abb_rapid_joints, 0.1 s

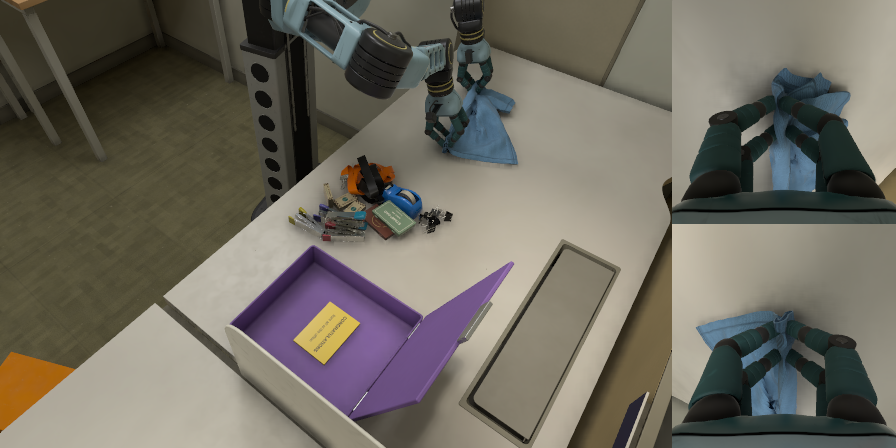R joints 87 30 -115 116 -125 68 98, 417 -70 784, 31 0 -95, -95 0 -31, 1, tips 18 -9 129, 19 8 128, -19 8 129, -19 -10 129. L joints 71 57 -100 125 -133 71 78, 415 182 784, 31 0 -95, 95 0 31, 0, tips 18 2 130, 19 -13 131, -19 -9 131, -19 8 129. Torso joints 656. Base. Camera 586 -1025 1563, -29 57 -77, 89 45 0
T_ROB_R: MoveAbsJ [86.9,29.6,-115.4,116.3,-125.0,68.5,97.8], vmax, fine, tool0;
T_ROB_R: g_MoveTo 1.3;
T_ROB_R: Set_thumb [17.9,-9.2,129.1];
T_ROB_R: Set_index [18.6,8.3,128.4];
T_ROB_R: Set_middle [-18.6,7.7,128.7];
T_ROB_R: Set_ring [-18.6,-9.7,129.2];
T_ROB_L: MoveAbsJ [70.9,57.1,-100.1,125.2,-132.5,70.6,77.8], vmax, fine, tool0;
T_ROB_L: g_MoveTo 0.0;
T_ROB_L: Set_thumb [18.0,2.1,130.0];
T_ROB_L: Set_index [18.6,-13.5,130.6];
T_ROB_L: Set_middle [-18.6,-9.0,131.4];
T_ROB_L: Set_ring [-18.6,8.2,129.1];
Set_torso [655.6];
Set_base [0.0,0.0,0.0];

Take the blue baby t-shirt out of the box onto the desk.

T_ROB_R: MoveAbsJ [86.1,29.8,-115.2,117.3,-122.7,69.0,97.4], vmax, fine, tool0;
T_ROB_R: g_MoveTo 0.0;
T_ROB_R: Set_thumb [18.6,15.7,113.2];
T_ROB_R: Set_index [18.6,-26.7,101.9];
T_ROB_R: Set_middle [-18.6,-27.4,101.0];
T_ROB_R: Set_ring [-18.6,27.4,101.0];
T_ROB_L: MoveAbsJ [70.2,57.7,-100.2,126.5,-130.6,71.5,77.7], vmax, fine, tool0;
T_ROB_L: Set_thumb [18.7,-24.7,109.8];
T_ROB_L: Set_index [18.6,28.6,99.0];
T_ROB_L: Set_middle [-18.6,32.7,96.5];
T_ROB_L: Set_ring [-18.6,-28.3,100.4];
Set_base [0.0,-0.1,0.0];
